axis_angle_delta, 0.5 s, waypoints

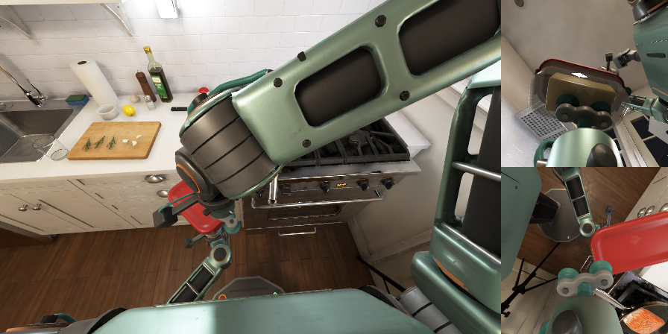R 277 38 1179, -1 2 -100, 71 70 1, 40. L 343 105 1065, 0 0 100, -71 -70 0, 0. Camera 124 -6 1553, 61 -4 -79, -7 -100 0

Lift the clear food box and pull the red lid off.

right position: 6.2 4.7 -1.3; rotation: 0.96 0.29 -0.04 9.0
left position: 0.1 0.1 0.1; rotation: 0.59 -0.81 -0.03 0.1
